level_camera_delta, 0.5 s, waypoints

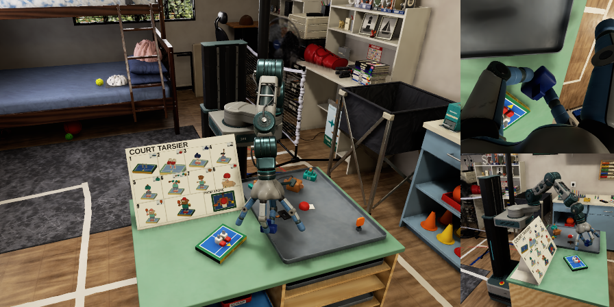R 126 742 877, 5 93 -37, -41 -32 -85, 26, tips 0 -20 157, 108 0 150, 0 24 157, -108 0 150. Base. Camera 839, 0 47 88, 100 0 0

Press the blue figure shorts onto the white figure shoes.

R420490510500427534485t500518491i490500505m500470483r509500505 B500500500
